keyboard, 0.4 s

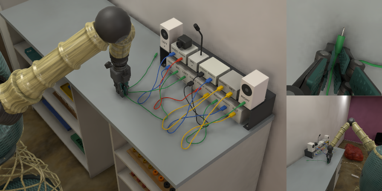R -159 1333 1456, -3 100 4, 80 0 60, 10. Base. Camera 2202, -3 68 73, 100 4 0

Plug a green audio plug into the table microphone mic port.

> d12 r60 s1 e3 x10
